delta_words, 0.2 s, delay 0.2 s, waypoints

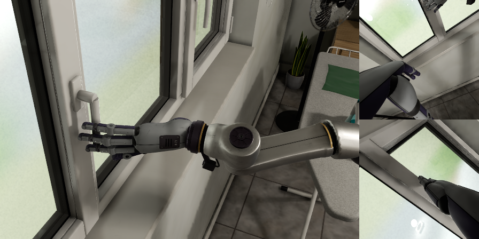R -89 509 685, -60 0 80, -80 1 -60, 32, tips 62 114 82, 33 158 106, 5 167 114, -22 158 108. L 173 621 229, 0 100 0, 97 0 -23, 106, tips 17 12 136, 28 -115 137, 5 -116 138, -18 -116 134. Camera 1806, 2 60 80, 100 -4 0

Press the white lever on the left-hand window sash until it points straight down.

R right 2 up 3 away 19 tipaway 2 cw 5 close 15t500500500i498485514m500499502r500501500 L away 1 tipaway 0
